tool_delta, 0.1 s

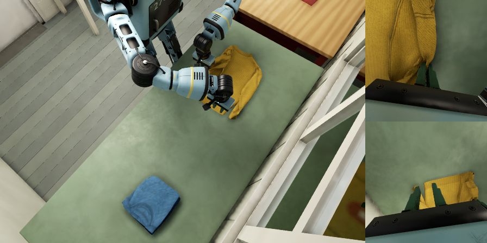R 136 1042 479, 0 100 2, -79 -1 61, 30. L 87 1165 774, 9 99 -7, -79 11 61, 5. Base. Camera 1180, -3 93 37, 100 3 0

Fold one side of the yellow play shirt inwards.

R500500500 L499498502499500500499 B500500500
